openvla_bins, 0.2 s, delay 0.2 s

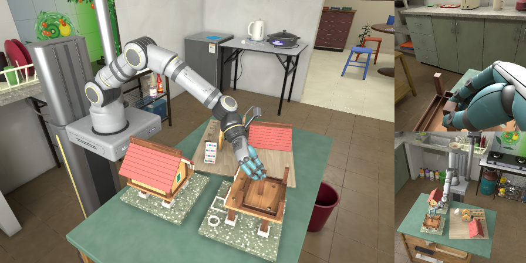R 176 112 675, 68 73 10, -40 48 -78, 9, tips 11 27 106, 17 48 106, 4 49 107. Base. Camera 641, -1 -85 -52

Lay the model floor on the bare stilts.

128 129 129 128 128 128 0 128 128 128 128 128 128 128 128 128 128 128 128
